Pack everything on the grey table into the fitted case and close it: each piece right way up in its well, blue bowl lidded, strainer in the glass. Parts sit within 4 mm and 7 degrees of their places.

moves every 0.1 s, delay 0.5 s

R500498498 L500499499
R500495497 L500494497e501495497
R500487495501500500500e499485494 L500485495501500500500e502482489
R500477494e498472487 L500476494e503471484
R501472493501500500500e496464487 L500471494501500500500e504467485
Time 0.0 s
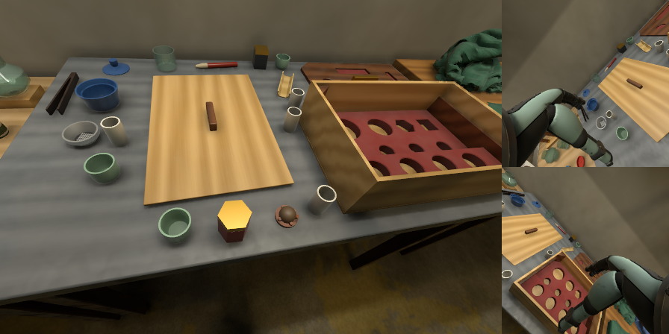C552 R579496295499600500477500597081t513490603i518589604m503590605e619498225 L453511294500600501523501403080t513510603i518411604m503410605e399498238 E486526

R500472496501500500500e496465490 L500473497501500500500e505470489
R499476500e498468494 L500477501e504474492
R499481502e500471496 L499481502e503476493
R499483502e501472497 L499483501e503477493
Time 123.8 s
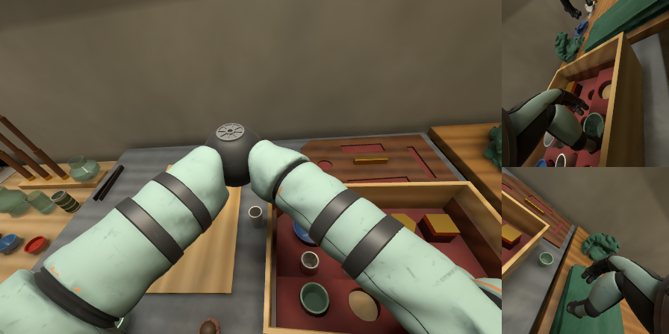C544 R620575274500600500541500591046t513510604i518569605m503569605e623536180 L554595272498600502429501429053t513494605i518428605m503428605e486547308 E525528

L499490500
hold
hold
hold
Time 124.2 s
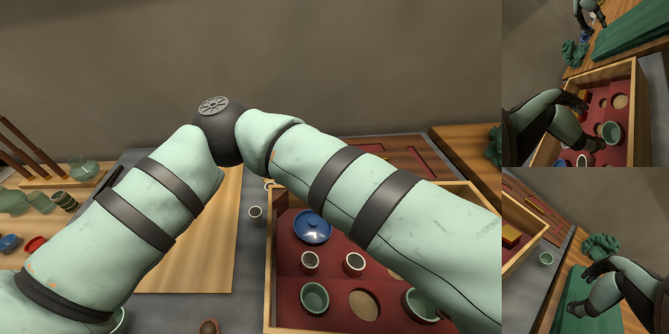C544 R620575274500600500541500591046t513510604i518569605m503569605e622536179 L554580272500600501429500429054t513494605i518428605m503427605e485538308 E525528

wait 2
L499499499
hold
L499499499
hold
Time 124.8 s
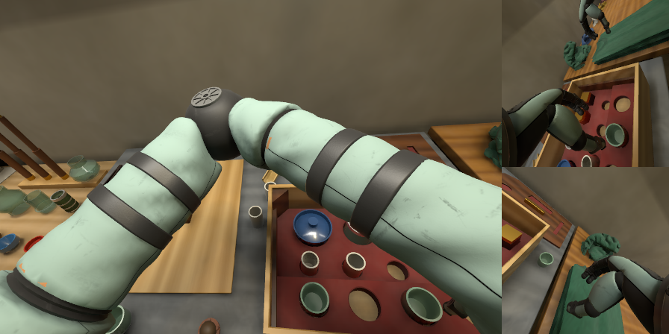C544 R620575274500600500541500591046t513510604i518569605m503569605e622536179 L554578272500600500429500429054t513494605i518428605m503427605e484537308 E525528

hold
R499499499 L499499500
R499500499e502506503 L499500500e499503500
Re503506503 Le497502499
Re503504503 Le496501497
Re502504503 Le495500497
Re502503503 L498500499499500500500e494500496
Re501502502 Le494499496
R499498500e500501502 L499499500e495498495
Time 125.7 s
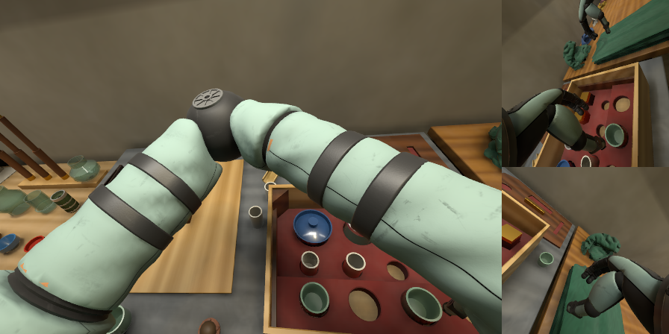C543 R620576275500600500541500591046t513510604i518569605m503569605e623538180 L554580272500600500429500429054t513494605i518428605m503427605e484538308 E525528

Re500501502 L499498499e496499496
R499497499 Le497499497
R499498499
hold
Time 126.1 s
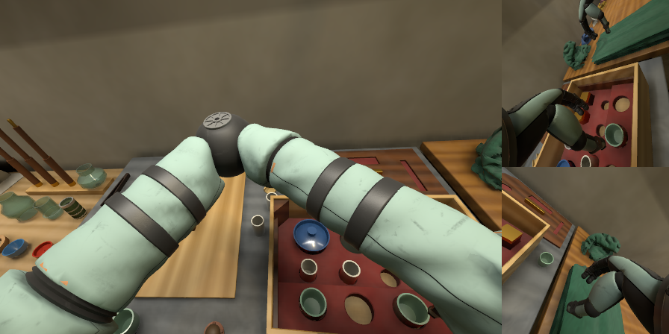C541 R623586280500600500541500591046t513510604i518569605m503569605e625547185 L557589277500600500429500430054t513494605i518428605m503427605e485546312 E525528

hold
hold
hold
L498498499
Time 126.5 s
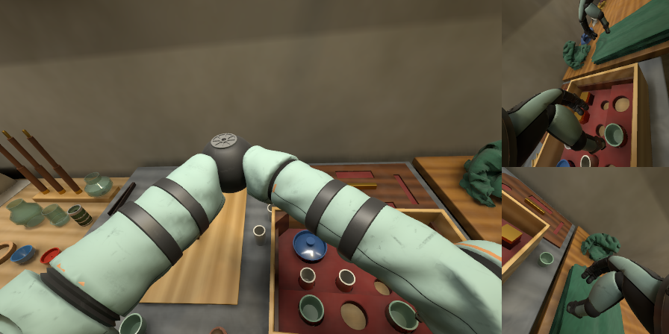C539 R625593283500600500542500591046t513510604i518569605m503569605e627553188 L559596281500600500429500430054t513494605i518428605m503427605e486552314 E525528

B498497506
B495493518
B493488530
R499498498 B490483540
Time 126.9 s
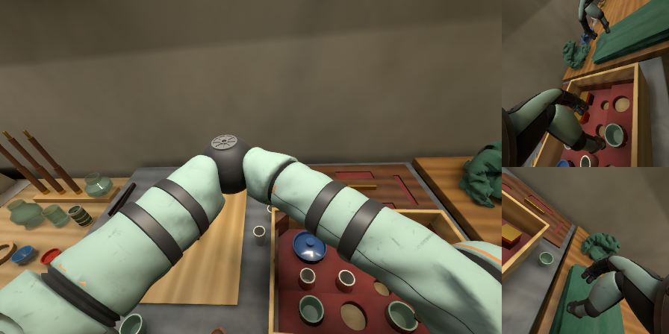C540 R625592283500600500542500591046t513510604i518569605m503569605e627553188 L558596280500600500429499430054t513494605i518428605m503427605e485551314 E525528

B487479550
B486476559
B485473567
B483471572
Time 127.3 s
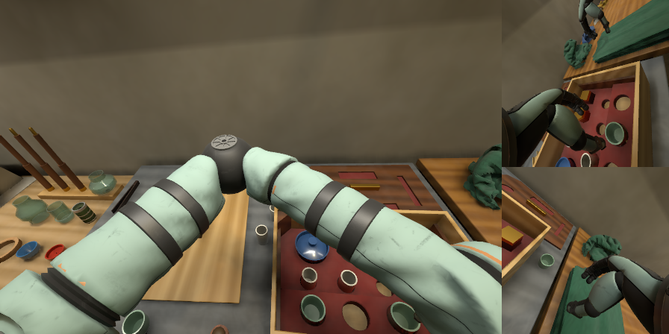C540 R625592282500600500542500591046t513510604i518569605m503569605e628553188 L559596280500600499429500430054t513494605i518428605m503427605e485551312 E525528

B482469574
B482469575
B483470574
B484471570
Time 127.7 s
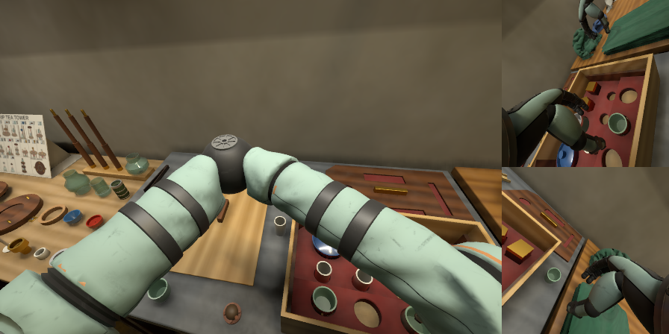C540 R625592283500600500542500591046t513510604i518569605m503569605e628553190 L559596280500600500429500430054t513494605i518428605m503427605e484552312 E525528

B484473565
B486476558
B488480549
B490484538
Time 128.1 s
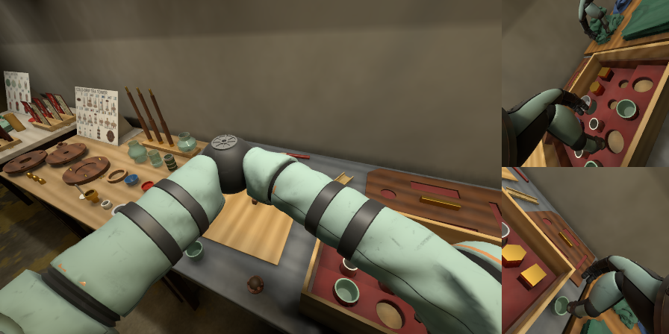C540 R625592283500600500542500591046t513510604i518569605m503569605e628553190 L558596280500600500429500430054t513494605i518428605m503427605e483552313 E525528

B493489527
B497494515
hold
hold
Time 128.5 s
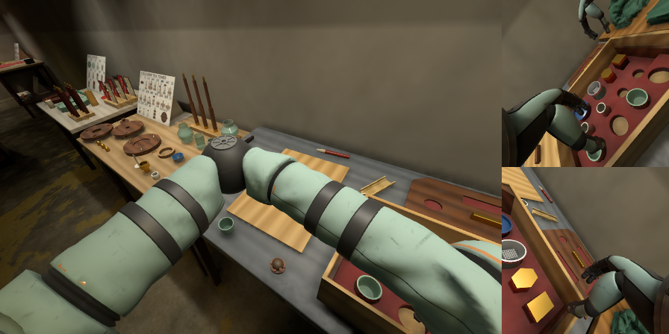C540 R625592283500600500542500591046t513510604i518569605m503569605e627553190 L558596281500600500429500430054t513494605i518428605m503427605e484552313 E525528

hold
hold
E499501
E484503
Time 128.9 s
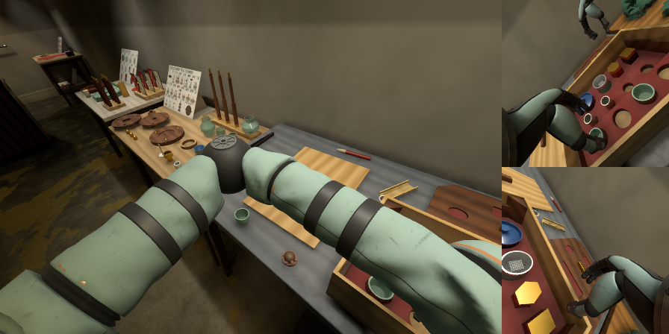C539 R625592283500600500542500591046t513510604i518569605m503569605e626553189 L558596281500600500429500430054t513494605i518428605m503427605e485552315 E525528

E456507
E423512
E395517
E380519
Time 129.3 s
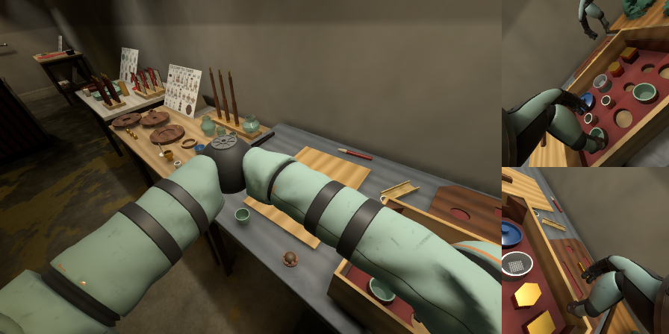C540 R625592283500600500542500591046t513510604i518569605m503569605e627553188 L558596280500600500429500430054t513494605i518428605m503427605e486551314 E525528

E383519
E402516
E435510
hold
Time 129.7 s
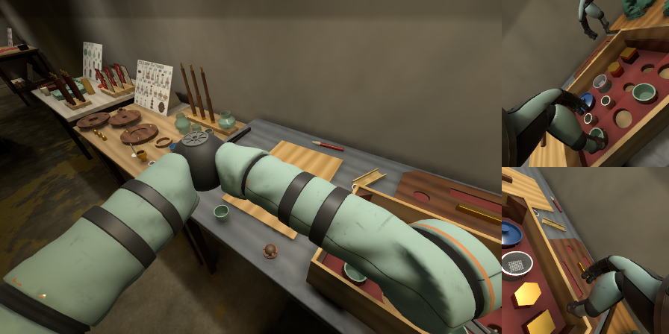C544 R605591315500600500516500599046t513510604i518569605m503569605e633552224 L542595295500600500450500413054t513494605i518428605m503427605e463550307 E509530

hold
hold
hold
hold
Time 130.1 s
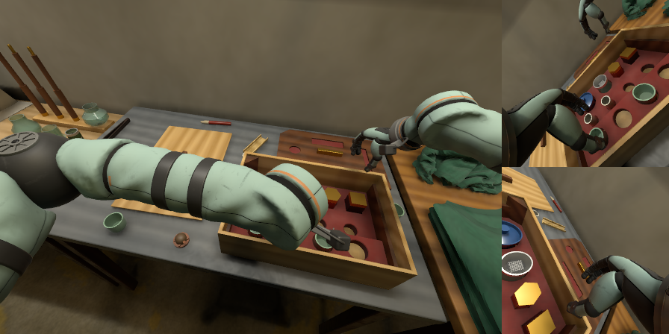C547 R561590350500600500475500597046t513510604i518569605m503569605e623550278 L512593306500600500489500401054t513494605i518428605m503427605e434549286 E485534

hold
L488500498t500501500i500499500m500499500
L476501498500501500500t500503500i500497500m500497500
L463503497500502500500
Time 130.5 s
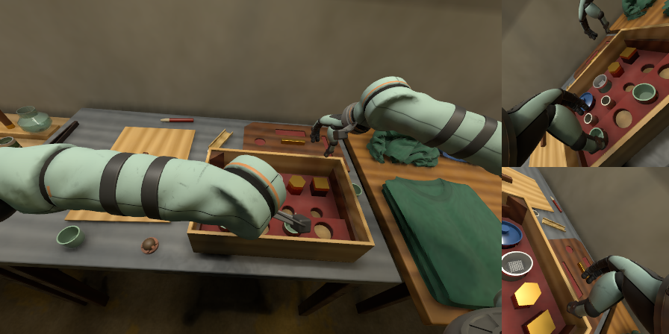C547 R552590354500600500468500595046t513510604i518569605m503569605e619550287 L506593307500600500496500400054t513494605i518428605m503427605e430549281 E481535

L454504497500502500500
L448505496500503500500
L445506496500503500500
L446507496500502500500e452516465
L446509496500502501500
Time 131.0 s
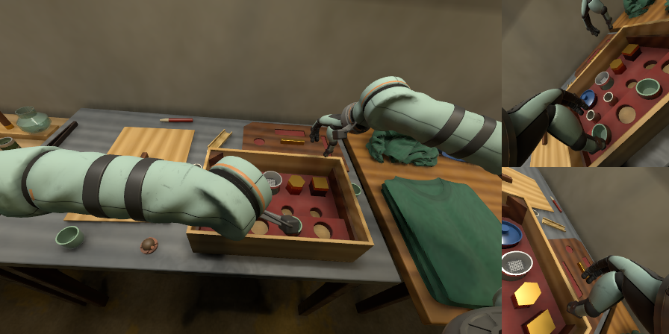C547 R552590354500600500467500595046t513510604i518569605m503569605e619550287 L496594307500600500495500400058t513496605i518426605m503425605e419551278 E481535

L447511497500502501500
L447513497500503500500
L447513496500503500500
L446513496500502500500
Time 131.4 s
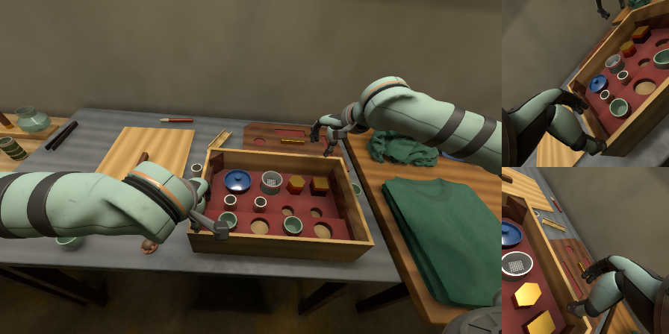C547 R552590354500600500467500595046t513510604i518569605m503569605e619550287 L476597305501600500491500400059t513497605i518425605m503425605e397556265 E481535

L446513497500502500500
L447513497500502500500
L447513497500502500500
L448513497500503501500
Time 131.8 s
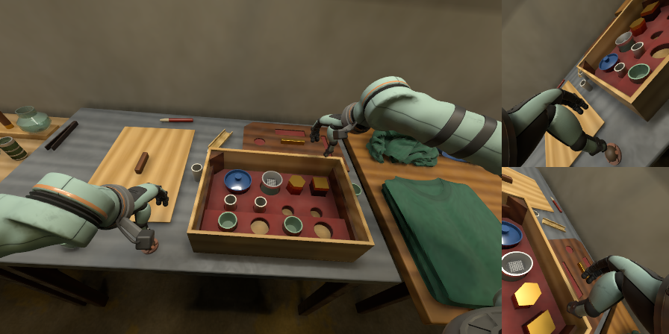C547 R552590355500600500467500595046t513510604i518569605m503569605e619550287 L452603304501600500487500401059t513497605i518425605m503425605e380560244 E481535

L452513497
L457511497500502500500
L467508497
L479505498
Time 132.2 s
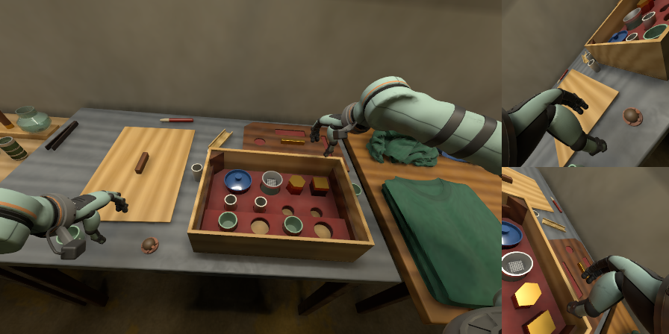C547 R552589355500600500467500595046t513510604i518569605m503569605e619550287 L425610303501600500483500401059t513497605i518425605m503425605e372558224 E481535

L490502499
hold
hold
hold
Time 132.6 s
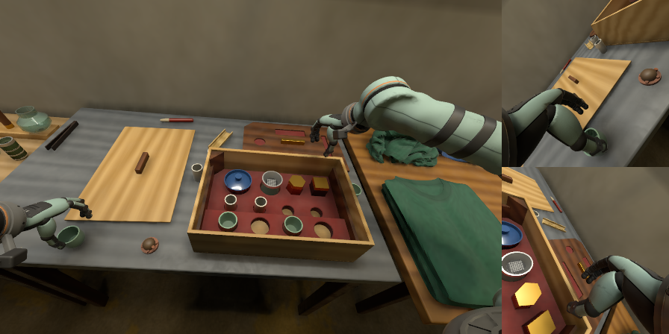C547 R552589355500600500467500595046t513510604i518569605m503569605e619550287 L408615302500600500480500402059t513497605i518425605m503425605e370554215 E481535

L501498499501501500500
L501500499t500498500i500503500m500503500
L501507500i500501500m500501500
L501514501t500493500i499504500m501502500
